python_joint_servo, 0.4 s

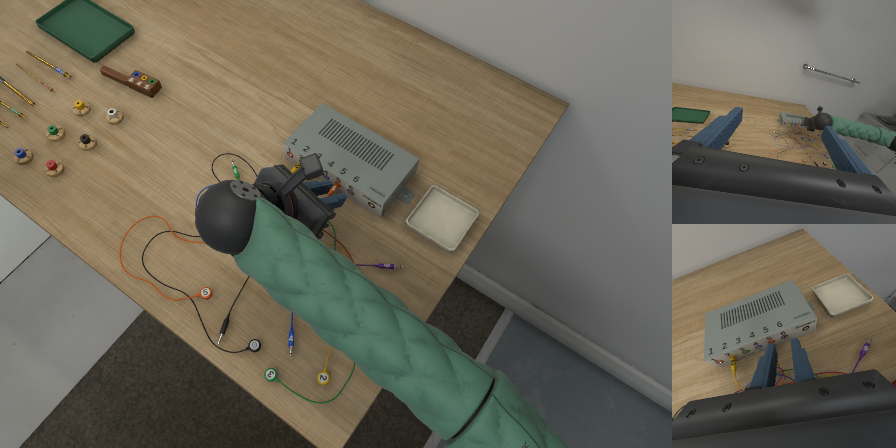R joints 71 48 -73 104 -154 99 91, 888 -357 67, 56 -54 -63, -70 -71 0, 21. L joints 43 40 -18 130 -118 54 15, 718 144 344, 67 -74 -8, -74 -67 5, 110. Torso joints 596. Camera 482 -369 734, 47 0 -88, 4 -100 1
right.servo_j([1.234, 0.843, -1.278, 1.820, -2.683, 1.730, 1.594])
right.gripper.move(0.021)
left.servo_j([0.742, 0.705, -0.314, 2.270, -2.056, 0.938, 0.255])
left.gripper.move(0.110)
torso.move(0.596)

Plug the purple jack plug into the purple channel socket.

right.servo_j([1.328, 0.827, -1.389, 1.804, -2.583, 1.944, 1.846])
